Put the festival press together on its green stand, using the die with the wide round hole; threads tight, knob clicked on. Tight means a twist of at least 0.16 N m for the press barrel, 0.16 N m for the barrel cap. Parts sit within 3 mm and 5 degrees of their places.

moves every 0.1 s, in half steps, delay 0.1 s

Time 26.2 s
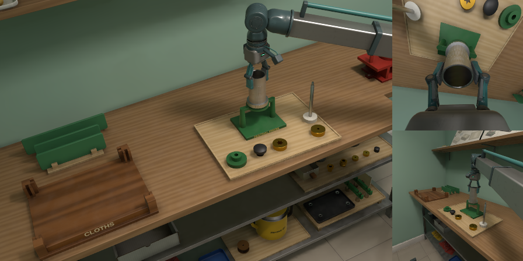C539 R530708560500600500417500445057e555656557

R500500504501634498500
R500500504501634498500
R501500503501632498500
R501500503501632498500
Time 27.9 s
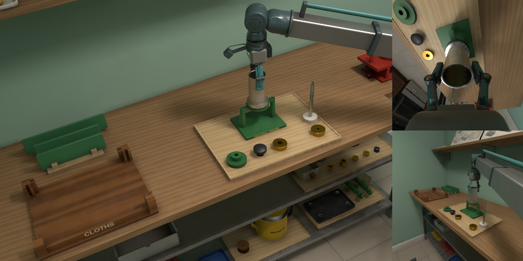C539 R530708560500600500486500599065e555656557

R500500500
R500500500500492500500
R500500500500454500500
R500500500500412500500
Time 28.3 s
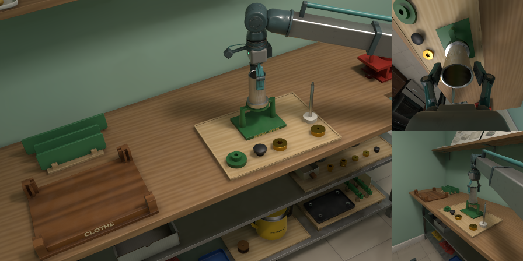C539 R530708560500600500485500599069e555656557

R500500500500382500500
R500500500500372500500
R500500500500368500500
R500500500500368500500
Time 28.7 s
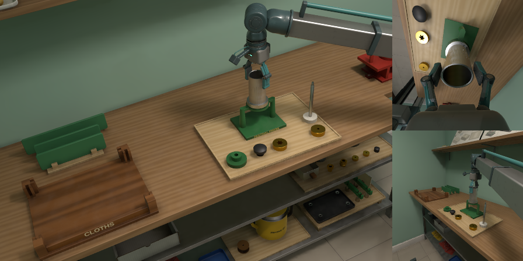C539 R530708560500600500430500572069e554656557

R500500500500368500500
R500500500500368500500
R500500500500368500500
R500500500500368500500
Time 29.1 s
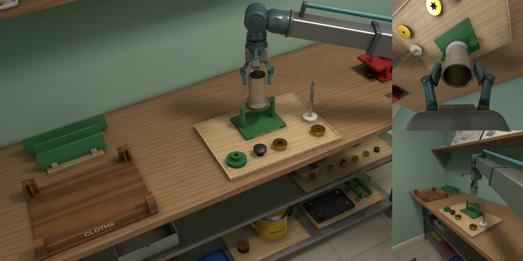C539 R530708560500600500400500499069e554656557

R500500500500368500500
R500500500500368500500
R500500500500368500500
R500500500500368500500
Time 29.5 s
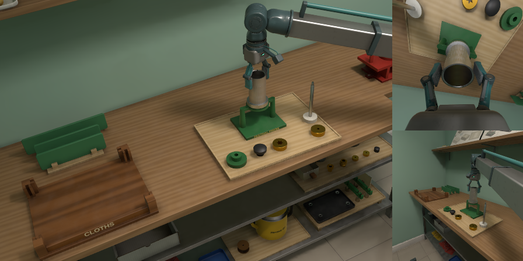C539 R530708560500600500432500426069e554656557

R500500500500368500500
R500500500500368500500
R500500500500368500500
R500500500500368500500
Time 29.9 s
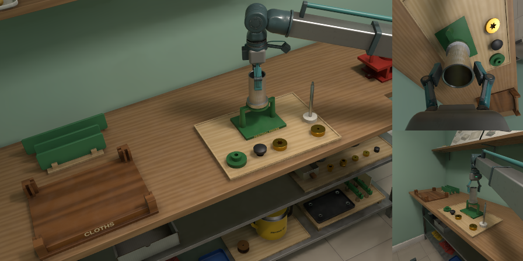C539 R530708560500600500507500400069e555656557

R500500500500368500500
R500500500500368500500
R500500500500368500500
R500500500500376500500
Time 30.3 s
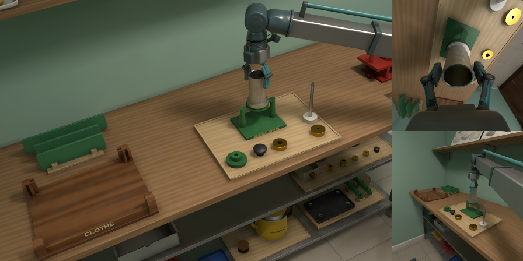C539 R530708560500600500577500436069e555656557

R500500500500414500500
R500500500500456500500
hold
R500500500500498500475
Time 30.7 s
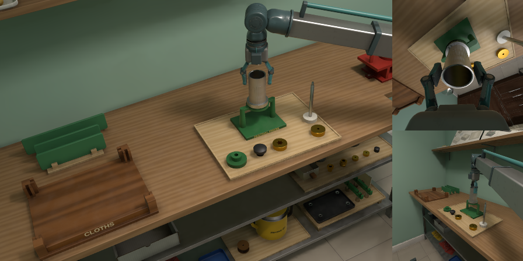C539 R530708560500600500599500489069e555656557

hold
hold
hold
hold
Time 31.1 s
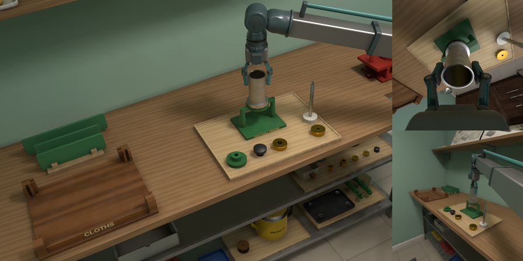C539 R530708560500600500599500490057e555656557

hold
R500500500500508500500
R500500500500544500500
R500500500500588500500
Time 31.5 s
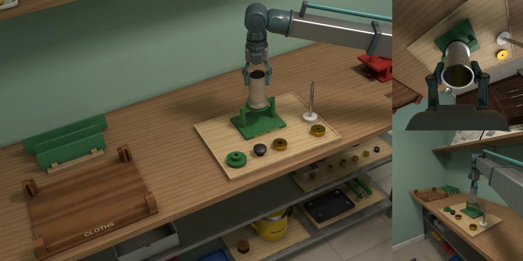C539 R530708560500600500599500489057e555656557

R500500500500618500500
R500500500500628500500
R500502500500630500500
R500502500500632500500
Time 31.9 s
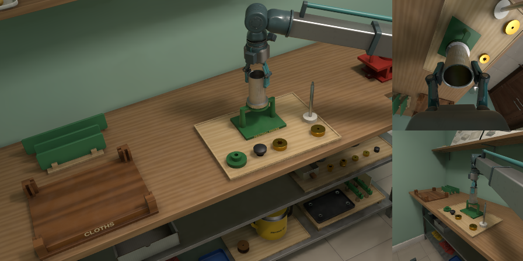C539 R530708560500600500574500433057e555657557

R499502502500632500500
R499502502500632500500
R499502502500632500500
R499500502500632500500
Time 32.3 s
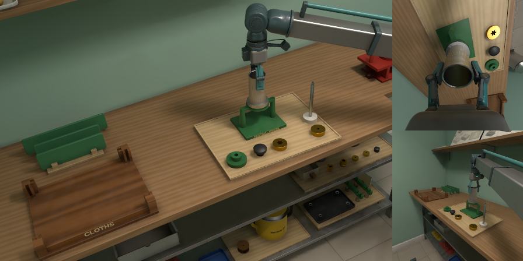C539 R531708560500600500503500400057e555657557

R499502502500632500500
R499502502500632500500
R499502502500632500500
R499502502500632500500
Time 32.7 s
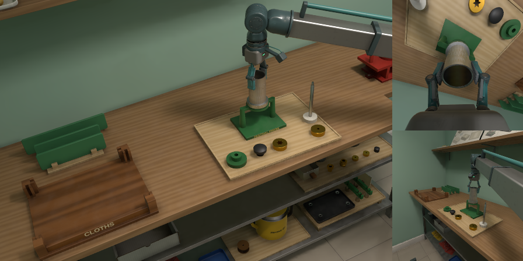C539 R530708560500600500430500429057e555657557

R499502502500632500500
R499502502500634500500
R501500503500634500500
R501500503500632500500
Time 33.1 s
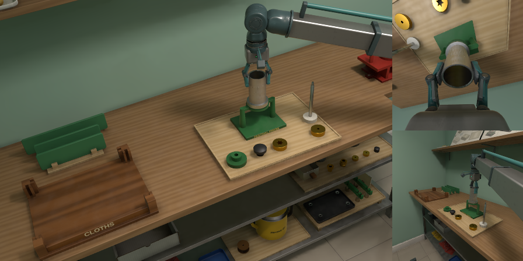C539 R530708560500600500400500503057e554657557

R501502503500632500500
R501502503500632500500
R501502503500632500500
R501502503500624500500
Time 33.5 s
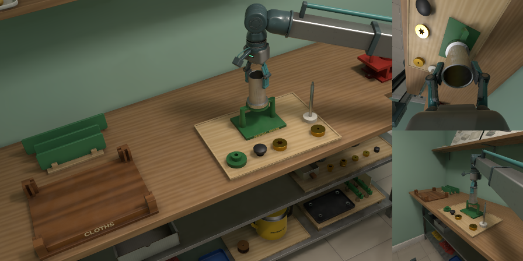C539 R530708560500600500433500575057e554657557

R501500503500588500500
hold
hold
hold
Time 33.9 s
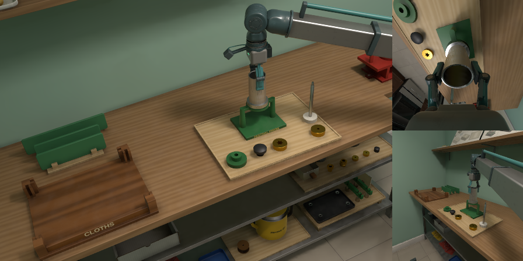C539 R530708560500600500485500599057e554657557

hold
R502500501500500500512
hold
hold
hold
